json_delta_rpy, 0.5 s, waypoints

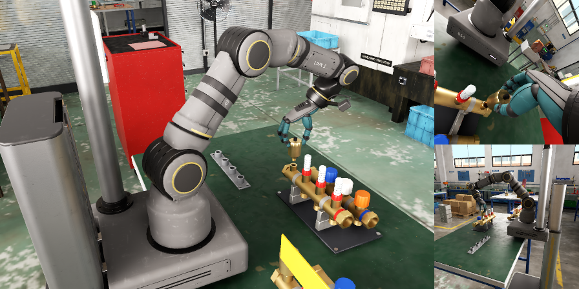R 420 121 182, 0 0 -100, -93 37 0, 27, tips 13 18 104, 21 58 105, 6 59 105. Base. Camera -75 -594 620, 32 83 -46, 93 -37 -4

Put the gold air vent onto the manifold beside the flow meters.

{"arm": {"position": {"x": -0.8, "y": 0.8, "z": -18.7}, "grip": 0.16, "thumb": {"thumb_x": 2.1, "thumb_y": 22.9, "thumb_z": -6.2}, "index": {"index_x": -1.8, "index_y": -11.9, "index_z": -3.1}, "middle": {"middle_x": -0.9, "middle_y": -11.3, "middle_z": -3.8}}, "base": {"forward": -0.1, "left": -0.1, "turn_left": 0.0}}
